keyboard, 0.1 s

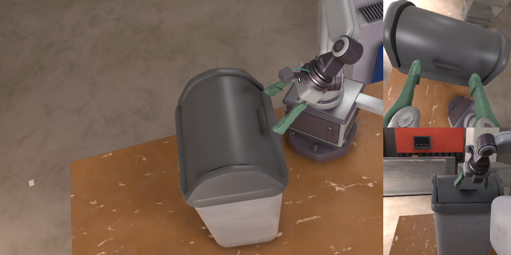R 37 865 649, -70 71 -6, -7 1 100, 100. Camera 1349, -15 80 58, 98 18 0

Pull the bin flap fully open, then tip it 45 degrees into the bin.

> a7 f6 s1
